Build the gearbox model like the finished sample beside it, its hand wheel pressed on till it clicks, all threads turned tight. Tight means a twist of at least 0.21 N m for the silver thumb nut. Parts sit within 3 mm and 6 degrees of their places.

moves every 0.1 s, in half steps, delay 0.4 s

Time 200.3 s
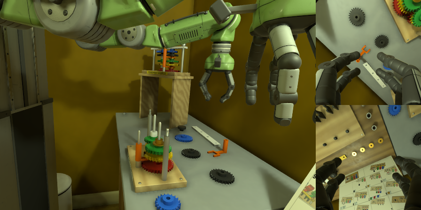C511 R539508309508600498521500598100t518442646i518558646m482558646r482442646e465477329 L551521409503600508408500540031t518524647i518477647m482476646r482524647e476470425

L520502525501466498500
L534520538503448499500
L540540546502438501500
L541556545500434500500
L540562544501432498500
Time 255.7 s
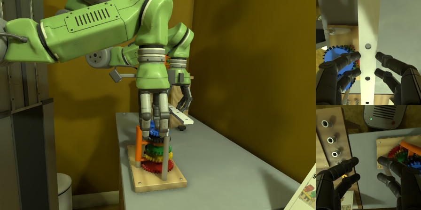C511 R496533352505600501483500598035t518475647i518525647m482525646r482475646e421491333 L514533413500600502597499524026t519520646i518478646m482478646r482520646e444490434

L475512472
L487514486
L496510495
hold
hold
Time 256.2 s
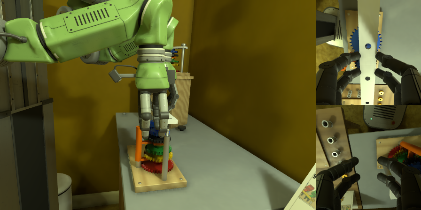C511 R496533352505600501483500598035t518475647i518525647m482525646r482475646e421491332 L501531397501600501597499524026t519520646i518478646m482478646r482520646e437486436

hold
hold
hold
L499500502
hold
L499500502
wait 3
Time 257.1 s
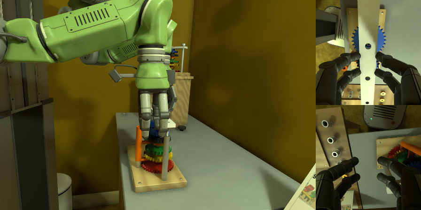C511 R496533352505600501483500598035t518475647i518525647m482525646r482475646e421491332 L500533397500600500597500524026t519520646i518478646m482478646r482520646e437487436

L500504500500502500500
L501508498
L501508498
L500508500
L500510500
L500510500
L497508501
L497508501
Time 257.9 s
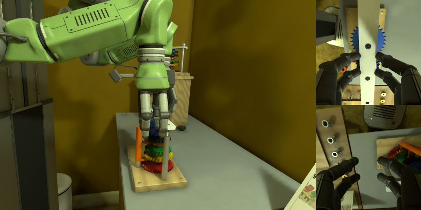C511 R496533352505600501483500598035t518475647i518525647m482525646r482475646e421491332 L501534397500600500597500523026t519520646i518478646m482478646r482520646e437488436

L500510500
L500510500
Re500498500 L499510502e500512500
L499508502
L498508499
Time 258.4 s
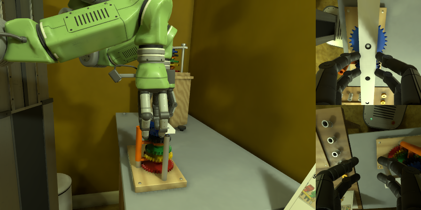C511 R496533352505600501483500598035t518475647i518525647m482525646r482475646e421491332 L501537397500600500597500523026t519520646i518478646m482478646r482520646e436489437

L498508499
hold
L499504502
hold
Lt500479491m500533484
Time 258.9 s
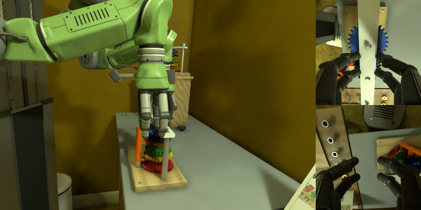C511 R496533352505600501483500598035t518475647i518525647m482525646r482475646e421490332 L501540397500600500597500523026t519520646i518478646m482478646r482520646e436491437

L499500502
hold
L500500500
hold
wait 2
L499498502t500489496i500517494m500517494r500484494
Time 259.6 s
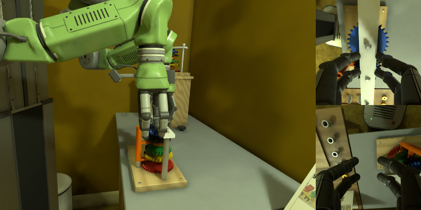C511 R496533352505600501483500598035t518475647i518525647m482525646r482475646e421490332 L501540397500600500597500523026t519520646i518478646m482478646r482520646e436491437

R501498503 Lt500501500i500501500m500501500r500499500
R510486519 Li500499500m500499500r500501500
R524476539501498498500 L499492502t500501500i500499500m500499500r500501500
R545476558 L502472508498496499500t500501500i500499500m500499500r500501500
R561480570501498498500 L507450520497488498500t500502500i500498500m500498500r500502500
R571482573 L516446548492468498500t500505500i500497500m500497500r500504500
R574482572501500498500 L525456577489450496500m500497500r500504500
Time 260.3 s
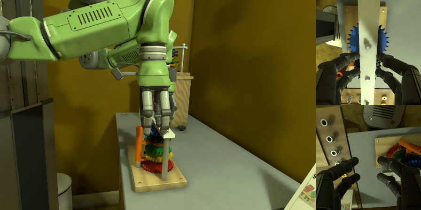C511 R498531354506600501482500598035t518475647i518525647m482525646r482475646e423490332 L501540397500600500597500523030t519522646i518476647m482476647r482522646e436491437

R576480569 L532474588489440496500r500503500e484496500
R577480567502500497500e548492525 L534488584495440497500e500510493
R576482565502502497500 L531498574501444498500r500501500
R577482563501502498500 L528502560503452499500
R569482556 L521506547502462501500
